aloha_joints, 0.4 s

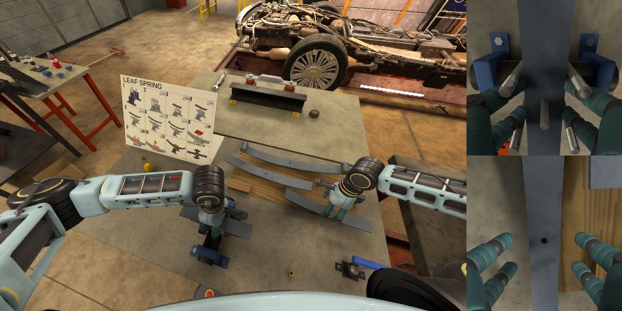R joints 40 86 -74 118 70 -63 67, 338 -372 59, 0 0 -100, 86 -52 0, 62, tips 19 -39 131, 19 40 131, -19 39 131, -19 -39 131. L joints 61 26 -88 120 -118 94 -111, 310 27 119, 0 1 -100, -91 40 0, 36, tips 19 27 130, 19 -26 131, -19 -26 131, -19 26 131. Torso joints 775. Base. Head -6 52. Camera 129 -8 664, 62 -6 -79, -10 -100 0
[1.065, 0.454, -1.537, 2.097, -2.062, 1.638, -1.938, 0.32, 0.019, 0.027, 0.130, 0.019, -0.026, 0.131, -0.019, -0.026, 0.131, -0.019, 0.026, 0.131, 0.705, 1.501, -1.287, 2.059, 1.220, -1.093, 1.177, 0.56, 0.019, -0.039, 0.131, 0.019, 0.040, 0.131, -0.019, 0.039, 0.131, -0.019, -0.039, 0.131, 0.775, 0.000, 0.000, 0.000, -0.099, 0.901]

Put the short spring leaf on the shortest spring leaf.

[1.062, 0.450, -1.543, 2.091, -2.068, 1.634, -1.939, 0.19, 0.019, 0.005, 0.123, 0.019, 0.008, 0.116, -0.019, 0.008, 0.116, -0.019, -0.007, 0.116, 0.696, 1.487, -1.294, 2.043, 1.208, -1.081, 1.179, 0.55, 0.019, -0.038, 0.131, 0.019, 0.039, 0.131, -0.019, 0.038, 0.131, -0.019, -0.038, 0.131, 0.775, 0.000, 0.000, 0.000, -0.101, 0.901]
